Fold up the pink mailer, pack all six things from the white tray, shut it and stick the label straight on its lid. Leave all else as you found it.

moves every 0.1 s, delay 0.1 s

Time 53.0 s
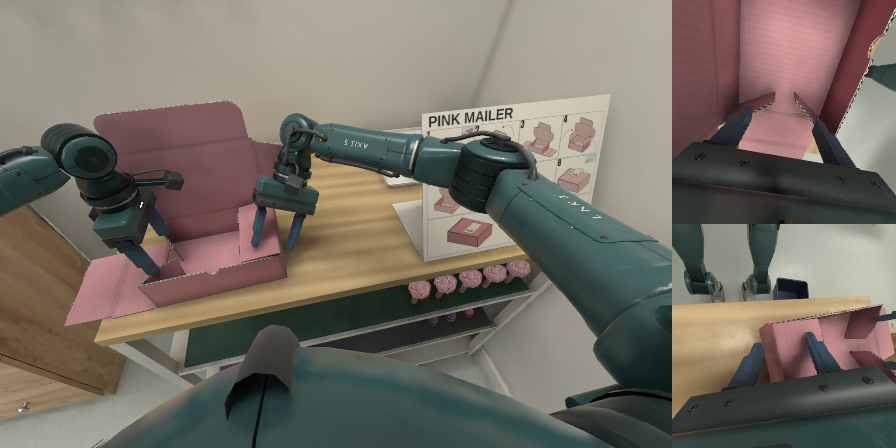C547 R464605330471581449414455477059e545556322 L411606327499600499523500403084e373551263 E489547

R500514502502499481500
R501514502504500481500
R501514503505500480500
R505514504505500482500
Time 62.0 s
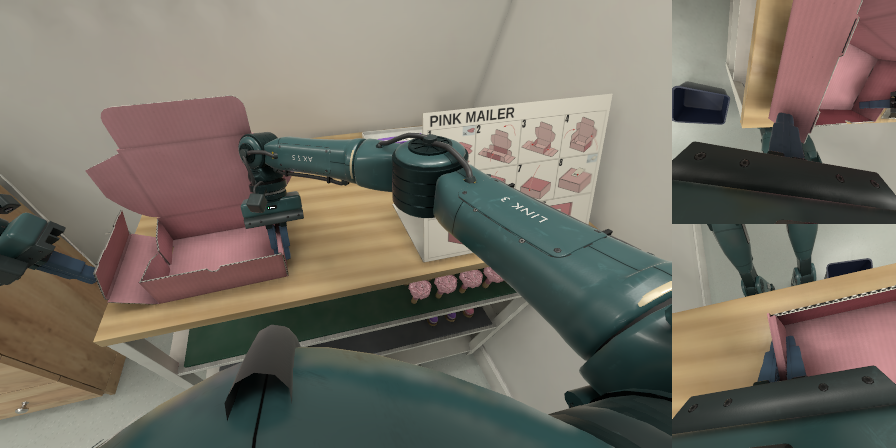C548 R468616331511588455403500475009e525554318 L394602310543589512586455524000e362547229 E489547

L515496505498501499540
L517498505497502499540
L518501506495503498540
L520503507493504496534
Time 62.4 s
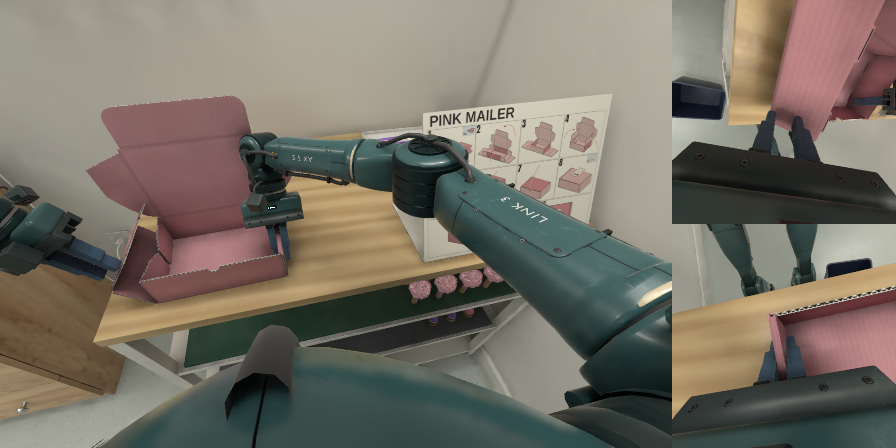C548 R468616331511588455403500475009e525554318 L400600312544589508586455524024e363548233 E489547

L520504507490505496500e507505529
L520505506489506496500e509505532
L517506505488507497500e511506533
L515509504486507496500e513508532
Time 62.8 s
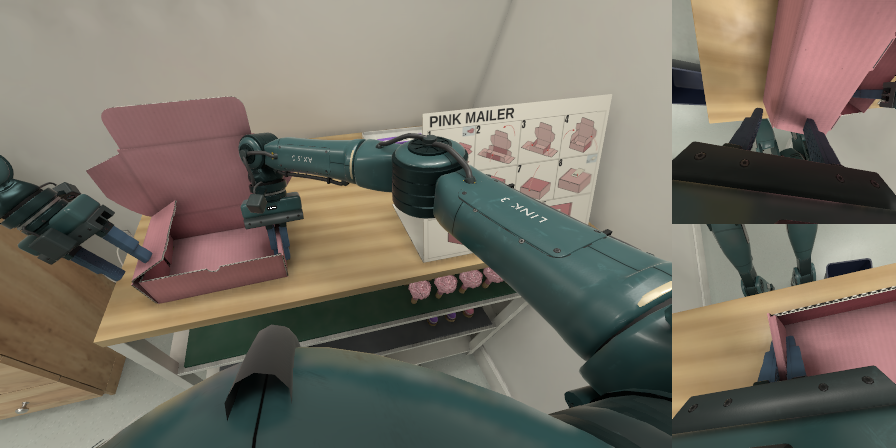C548 R468616331511588455403500475009e525554317 L409602315550586491585453524058e365551244 E489547

L512515503486507497500
L509518503488506499500
L506518502489504506500
L502516501491502513500
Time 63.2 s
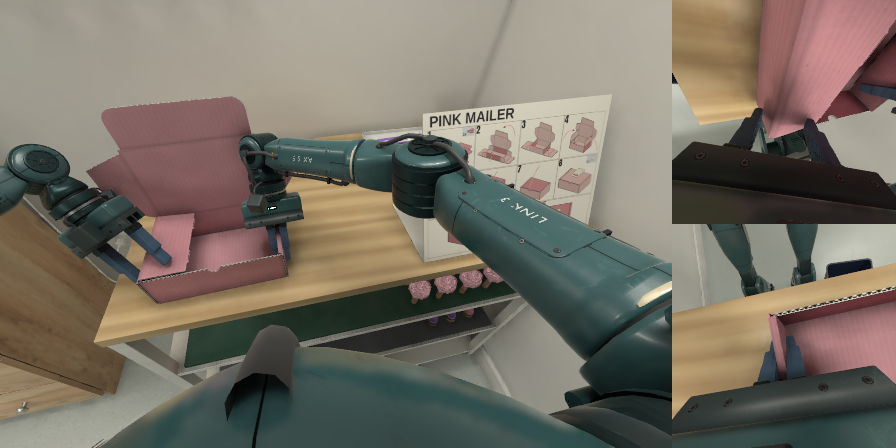C548 R468616331511588455403500475009e525554317 L414607316551581470586455524058e371554258 E489547

L501514500492501517500
L499513499493501518500
L499513499494500518500
L497512499495500518500
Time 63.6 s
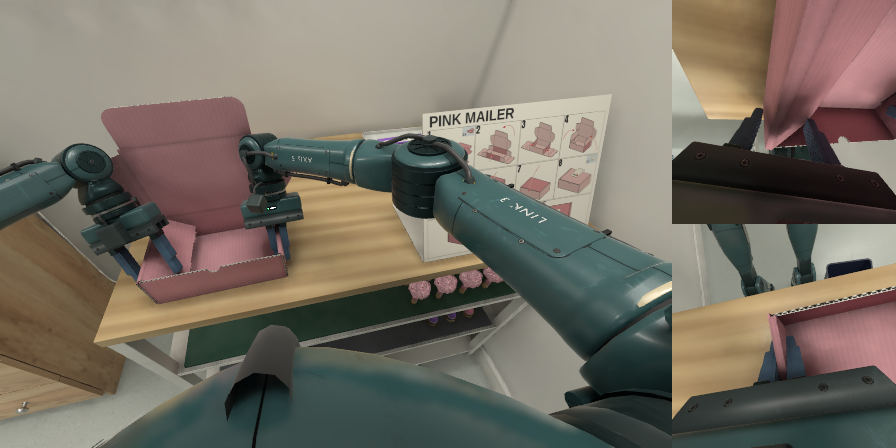C548 R468616331511588455403500475009e525554317 L414612316533586461594476526058e376555266 E489547

L491513498496500515500
L486514496497500511500
R500501499500499499500 L488510497498500506500
hold
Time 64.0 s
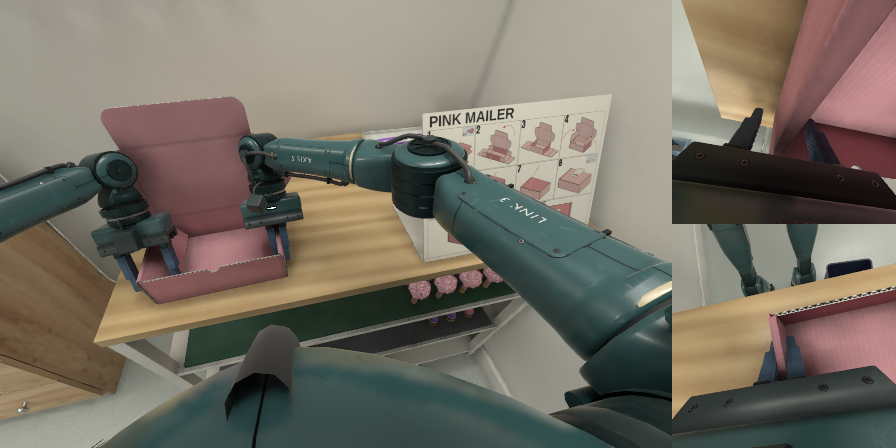C548 R468616330511588455403500475009e525554317 L410618315513588455596499527058e379555269 E489547

hold
hold
L500500500500500500460
L500500500500500500460
L500500500500500501460
